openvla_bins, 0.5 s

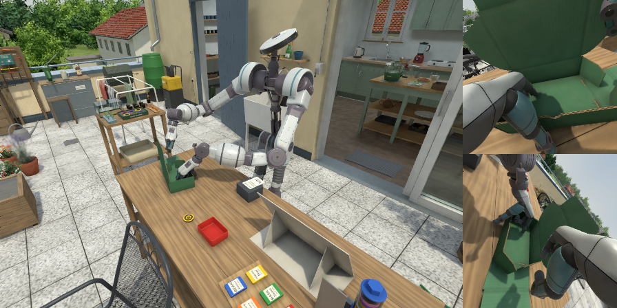R -420 -24 1663, -24 87 43, 2 44 -90, 19, tips 24 29 133, 26 83 136, 8 54 92. L -298 163 1582, -10 70 71, 78 -38 49, 84, tips 21 14 152, 22 -127 154, 9 -55 93. Base. Camera 934, -2 -87 -49

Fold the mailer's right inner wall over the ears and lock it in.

127 127 128 128 128 128 36 129 130 128 128 128 128 128 128 128 129 132 131 128 128 128 177 128 128 128 128 128 128 128 128 128 128 128 128
